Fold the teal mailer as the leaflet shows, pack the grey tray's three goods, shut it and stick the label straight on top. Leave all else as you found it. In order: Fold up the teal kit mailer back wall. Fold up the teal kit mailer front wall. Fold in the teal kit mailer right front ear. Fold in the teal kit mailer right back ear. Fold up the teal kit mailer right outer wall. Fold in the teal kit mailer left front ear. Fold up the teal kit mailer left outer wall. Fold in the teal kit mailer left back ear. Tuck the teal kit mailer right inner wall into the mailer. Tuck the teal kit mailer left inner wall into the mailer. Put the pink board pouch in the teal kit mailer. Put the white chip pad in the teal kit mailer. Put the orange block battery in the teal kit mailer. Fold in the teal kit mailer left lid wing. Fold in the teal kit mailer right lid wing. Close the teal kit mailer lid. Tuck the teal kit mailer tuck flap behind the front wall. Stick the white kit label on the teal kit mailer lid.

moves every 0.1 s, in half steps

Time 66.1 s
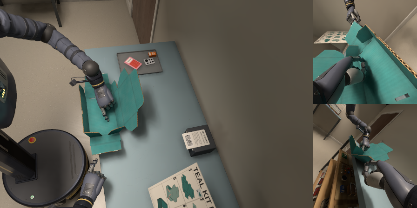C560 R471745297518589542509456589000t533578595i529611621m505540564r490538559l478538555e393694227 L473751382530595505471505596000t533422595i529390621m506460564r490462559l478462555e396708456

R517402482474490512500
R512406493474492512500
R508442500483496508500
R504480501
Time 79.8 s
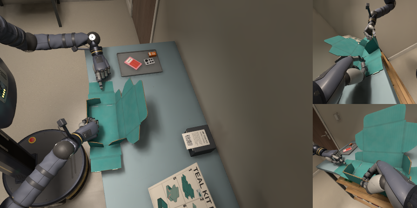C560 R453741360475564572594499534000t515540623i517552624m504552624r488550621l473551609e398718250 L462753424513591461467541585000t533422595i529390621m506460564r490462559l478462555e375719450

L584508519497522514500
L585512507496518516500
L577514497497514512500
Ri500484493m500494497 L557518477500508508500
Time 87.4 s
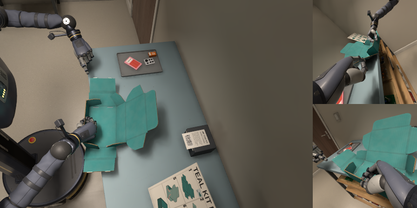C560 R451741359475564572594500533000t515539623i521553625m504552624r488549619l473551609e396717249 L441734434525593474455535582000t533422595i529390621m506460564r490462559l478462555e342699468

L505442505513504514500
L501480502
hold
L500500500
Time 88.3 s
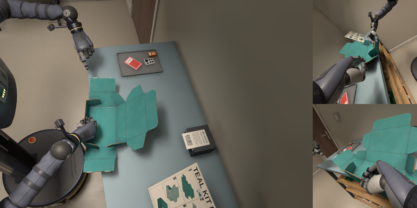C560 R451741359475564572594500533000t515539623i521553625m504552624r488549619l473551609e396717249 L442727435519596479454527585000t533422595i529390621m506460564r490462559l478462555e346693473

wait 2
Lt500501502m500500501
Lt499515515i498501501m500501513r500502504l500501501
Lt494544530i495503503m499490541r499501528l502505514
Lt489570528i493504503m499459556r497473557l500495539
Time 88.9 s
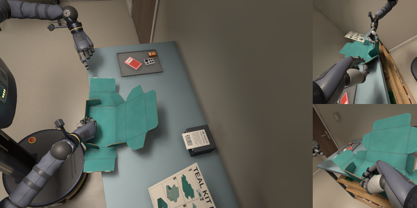C560 R451741359475564572594500533000t515539623i521553625m504552624r488549619l473551609e396717249 L442727435519596479454527585000t531438611i527390622m506462581r490466568l479465559e346693473

Lt487566514m498436544r498440556l495460551
Lt488548499m499446519r498431530l495428529
Rt502528486i499484492r500499499 Lt492525495l495445508
Lm500490499r500482498l497474495
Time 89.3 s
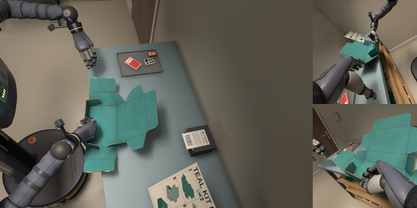C560 R451741359475564572594500533000t515539623i520553625m504552624r488549619l473551609e396717249 L442727435519596479454527585096t517508624i521394624m504398626r488398623l473404606e346693473

Lr500495499l499492496
Ll499495497
hold
R508502502500498500500
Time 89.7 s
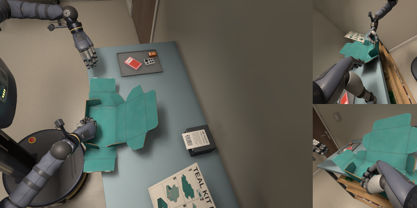C560 R451741359475564572594500533000t515540623i520553625m504552624r487550619l473551609e396717249 L442727435519596479454527585096t515512623i521394624m504394625r488393622l473399604e346693473

R528502505500494500500
R546502508500490502500i500483492r501500500
R556502506500488502500
R554502506500488500500
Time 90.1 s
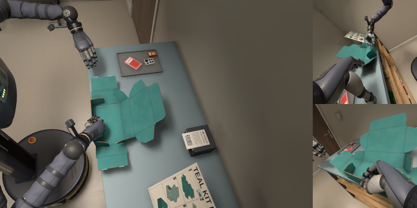C560 R460741361469564570592500540000t515540623i520552624m504552624r488550619l473551609e407716249 L442727435519596479454527585096t515512623i521394624m504394625r488393622l473399604e346693473

R550502505500490500500
R540500504500492500500
R526500503
R514500502500498500500
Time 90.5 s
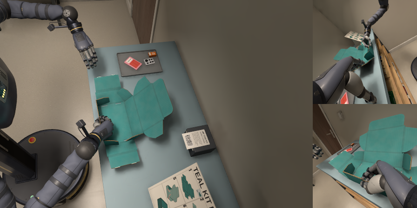C560 R467741361466564569589500545000t515540623i520552624m504552625r488551619l473551609e417714250 L442727435519596479454527585096t515512623i521394624m504394625r488393622l472398604e346693473

hold
hold
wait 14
Rt503528486i499484492r499500500
hold
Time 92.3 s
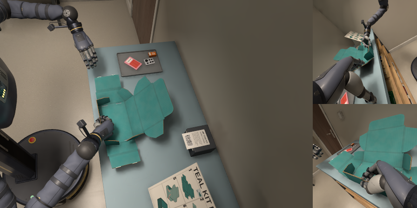C560 R467741361466564568589500545000t515540623i522552625m504552625r488551620l473551609e418714250 L442727435519596479454527585096t515512623i521394624m504394625r488393622l472398603e346693473

Ri498486494
R500500500i495492496
hold
Ri496488495m501493497l501499500
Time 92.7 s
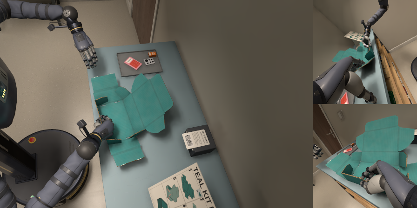C560 R467741362466564568589500545000t515540623i522553625m503553625r487553620l472551609e418714250 L442727435519596479454527585096t515512623i521394624m504394625r488393622l472397603e346693473

Rt503527487i497485493
hold
Ri499484492m501492496r501497499
Ri501482492
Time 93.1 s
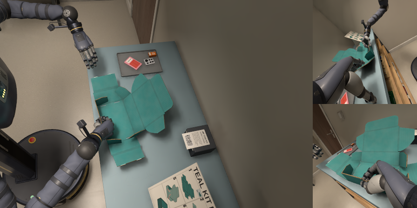C560 R467741362466564568589500545000t515540623i518552624m504553625r487553620l473551609e418714250 L442727435519596479454527585096t515512623i521394624m504394625r488393622l472397603e346693473

hold
hold
Ri499486494m500493497l500499500
hold
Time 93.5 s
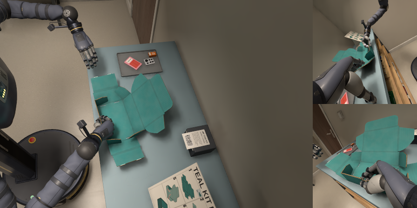C560 R467741361466564568589500545000t516539624i524552625m504552625r488552620l473550609e418714250 L442727435519596479454527585096t515512623i521394624m504394625r488393622l472397603e346693473

Rt501528486i497488494
Ri496489495
hold
Ri498486493
hold
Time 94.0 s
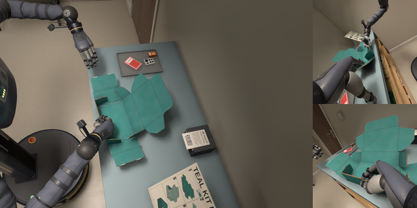C560 R467741361466564568589500545000t516540623i521552625m504552625r488552620l473550609e418714250 L442727435519596479454527585096t515512623i521394624m504394625r488393622l472397603e346693473

hold
Ri501483492
hold
Rt503527487i500484493l500499499
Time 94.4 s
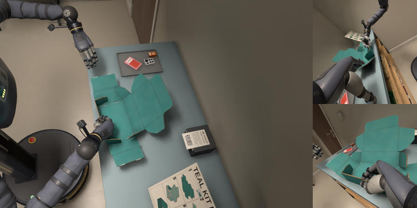C560 R467741361466564568589500545000t516540623i523552625m504552625r488552620l473550609e418714250 L442727435519596479454527585096t515512623i521394624m504394625r488393622l472397603e346693473

Ri497489495
Rt501528486i495492496
hold
Ri498487494l501499500
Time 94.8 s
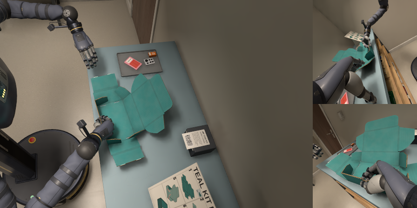C560 R467741362466564568589500545000t515540623i521552625m504553625r488552620l472550609e418714250 L442727435519596479454527585096t515512623i521394624m504394625r488393622l472397603e346693473

Rt502527487i499485493
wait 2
Ri498487494l502498499
Lt516493502i500493497m500497500
Lt547463498i502482491m500487498r499493497l499497498
Lt559432481i504469480m500467489r498484493l496495497
